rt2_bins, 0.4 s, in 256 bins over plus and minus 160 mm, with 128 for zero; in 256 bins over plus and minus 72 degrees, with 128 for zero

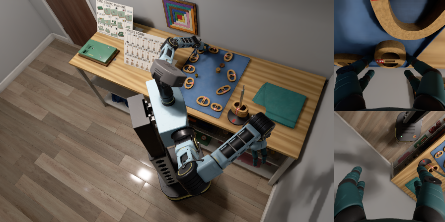R 333 -340 492, 0 0 -100, 0 100 0, 112, tips 19 -66 131, 19 66 131, -19 66 131, -19 -66 131. L 451 736 31, 40 43 -81, -74 67 0, 69, tips 19 43 131, 19 -42 131, -19 -42 131, -19 43 131. Base. Camera 40 -663 1504, -1 53 -85, 96 -25 -16

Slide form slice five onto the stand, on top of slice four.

0 128 128 128 128 128 128 0 128 128 128 128 128 128 128 128 128 128 128 128 128 128 128 128 128 128 133 128 123 129 128 137 128 128 128 128 128 128 128 128 128 128
